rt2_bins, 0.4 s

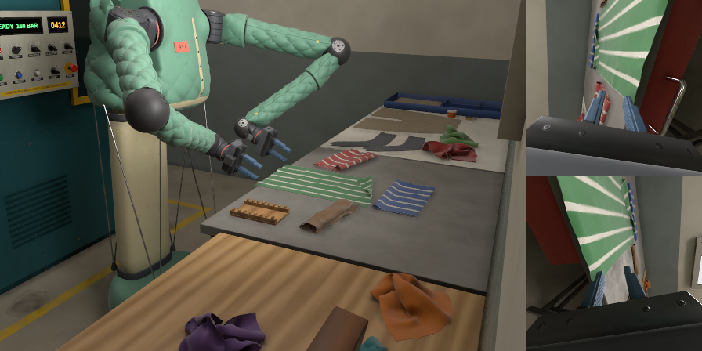R 544 -122 845, 93 7 -37, 37 2 93, 34. L 531 119 846, 92 -3 -38, -38 1 -93, 33. Base. Camera 1398 -1547 1393, -47 82 -32, 86 51 2

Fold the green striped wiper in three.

0 126 128 129 128 127 128 175 126 128 129 128 127 128 180 98 128 128
